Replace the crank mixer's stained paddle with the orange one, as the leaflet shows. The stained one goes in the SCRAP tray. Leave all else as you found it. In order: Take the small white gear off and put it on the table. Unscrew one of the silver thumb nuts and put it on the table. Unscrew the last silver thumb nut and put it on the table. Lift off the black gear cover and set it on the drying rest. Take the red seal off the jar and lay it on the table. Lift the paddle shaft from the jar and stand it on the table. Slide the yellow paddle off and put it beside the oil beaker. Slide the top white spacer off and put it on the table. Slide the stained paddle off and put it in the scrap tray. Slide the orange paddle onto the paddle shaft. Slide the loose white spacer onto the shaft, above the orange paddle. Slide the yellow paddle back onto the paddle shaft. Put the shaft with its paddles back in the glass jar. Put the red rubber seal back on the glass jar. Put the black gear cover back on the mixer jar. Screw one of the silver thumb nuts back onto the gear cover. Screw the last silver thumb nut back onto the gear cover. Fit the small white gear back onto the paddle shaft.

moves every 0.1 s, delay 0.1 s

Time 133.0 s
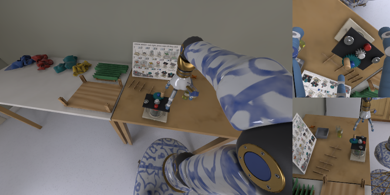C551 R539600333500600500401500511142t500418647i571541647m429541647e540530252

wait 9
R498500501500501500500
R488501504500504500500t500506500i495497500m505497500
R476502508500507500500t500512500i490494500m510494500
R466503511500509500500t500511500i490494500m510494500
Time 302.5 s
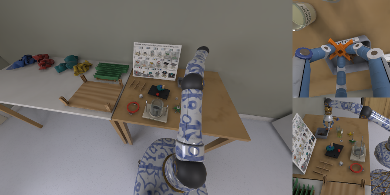C551 R588636402500600500442500582019t500480646i515508645m487507645e551574330

R489474480499508500500
R483472468499510500500
R479479458499511501500
R475484453499511501500
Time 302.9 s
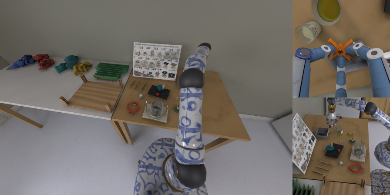C551 R581626389499600500454500589019t500480646i515508645m487507645e541559319

R474487451498510501500
R475488451497510501500e477468459
R475488451497510501500
R475488451498511500500i493491495m504497498
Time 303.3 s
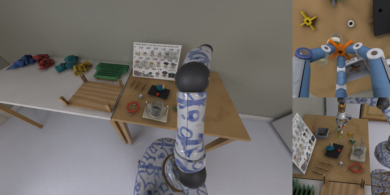C551 R570621369498600499468500595019t500480646i515508645m487507645e532543301

R476488452498511500500
R477489456498510501500
R481492463498509501500
R489495478498506501500
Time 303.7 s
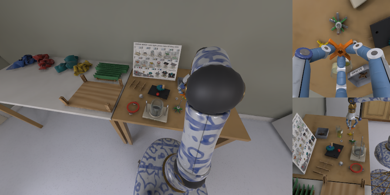C551 R561617350497600499482501598019t500480645i515508645m487508645e534533279

hold
hold
R500500500
R500501499
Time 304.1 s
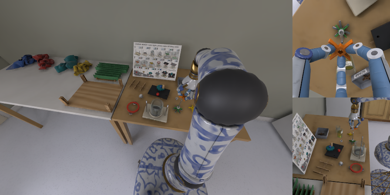C551 R560617348496600497484502599019t500480645i515508645m487508645e534533277

R498506500501502497500
R497512501502503495500
R497513500503502496500
R499511500502501497500
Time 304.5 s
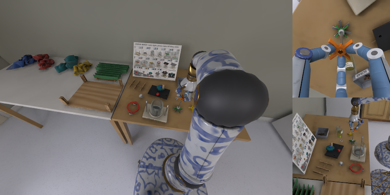C551 R559621348501600500487500599019t500480645i515508645m487508645e534532275

R500508500501501498500
R500507500
R500507500
R500506500
